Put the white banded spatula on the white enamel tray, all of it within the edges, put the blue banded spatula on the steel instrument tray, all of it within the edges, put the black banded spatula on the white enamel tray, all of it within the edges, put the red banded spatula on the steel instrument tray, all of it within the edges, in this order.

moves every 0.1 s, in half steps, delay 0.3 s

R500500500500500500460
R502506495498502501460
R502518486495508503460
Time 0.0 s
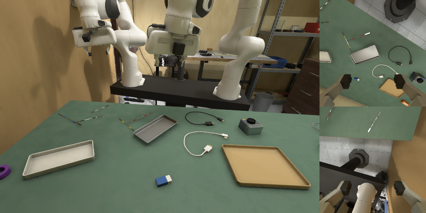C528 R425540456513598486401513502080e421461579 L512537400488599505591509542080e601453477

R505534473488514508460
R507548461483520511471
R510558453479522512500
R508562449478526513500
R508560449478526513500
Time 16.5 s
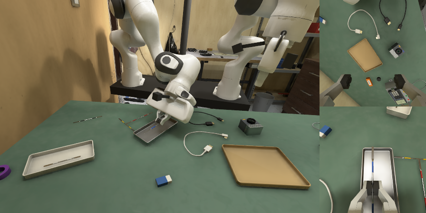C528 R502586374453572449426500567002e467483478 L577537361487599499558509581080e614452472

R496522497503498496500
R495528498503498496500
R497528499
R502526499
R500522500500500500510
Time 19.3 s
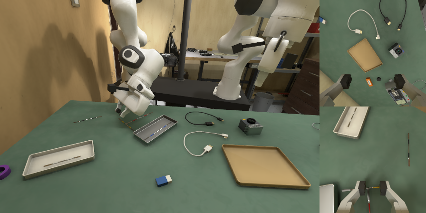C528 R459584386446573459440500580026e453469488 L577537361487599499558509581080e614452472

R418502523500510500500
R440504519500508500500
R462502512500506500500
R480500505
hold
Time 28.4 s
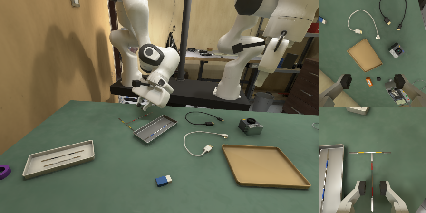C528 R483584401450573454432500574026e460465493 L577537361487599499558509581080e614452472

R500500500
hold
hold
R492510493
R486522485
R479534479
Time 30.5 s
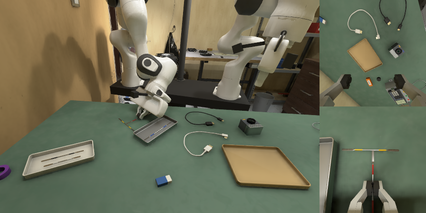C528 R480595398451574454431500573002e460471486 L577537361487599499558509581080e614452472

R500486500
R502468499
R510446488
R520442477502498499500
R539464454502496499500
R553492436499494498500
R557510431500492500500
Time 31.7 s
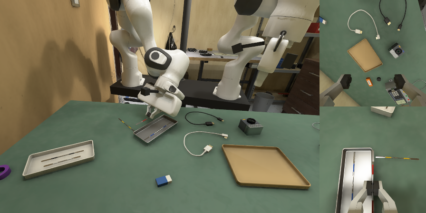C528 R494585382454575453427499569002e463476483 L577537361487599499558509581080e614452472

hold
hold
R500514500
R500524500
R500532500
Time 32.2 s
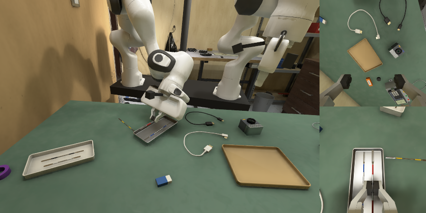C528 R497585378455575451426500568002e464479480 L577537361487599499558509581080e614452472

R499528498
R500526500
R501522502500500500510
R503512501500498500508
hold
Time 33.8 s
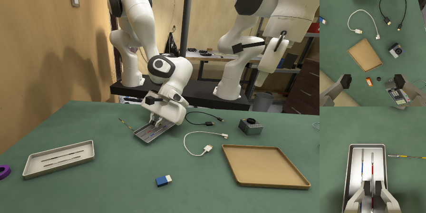C528 R497590378455575451426500567010e465482479 L577537361487599499558509581080e614452472

R537432538500500500536
R531442536
R524460526
R517474516
R508490507
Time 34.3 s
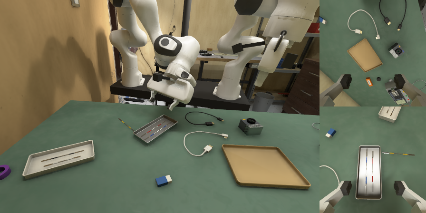C528 R504570386456575450426500567080e464470488 L577537361487599499558509581080e614452472

hold
hold
hold
hold
hold
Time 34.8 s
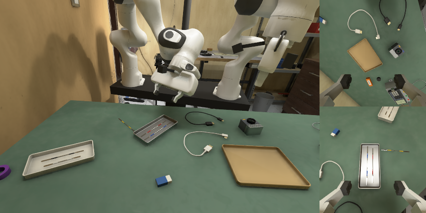C528 R507565389456575451426500567080e464467492 L577537361487599499558509581080e614452472

hold
hold
hold
hold
hold
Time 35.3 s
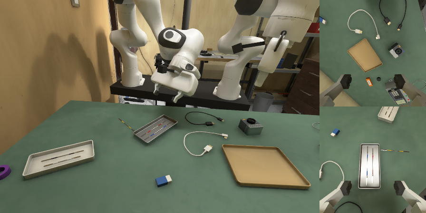C528 R507565389455575451426500567080e464467492 L577537361487599499558509581080e614452472

hold
hold
hold
hold
hold
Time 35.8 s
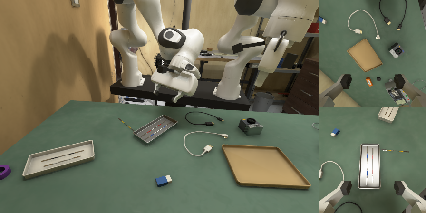C528 R507565389455575451426500567080e464467492 L577537361487599499558509581080e614452472

done
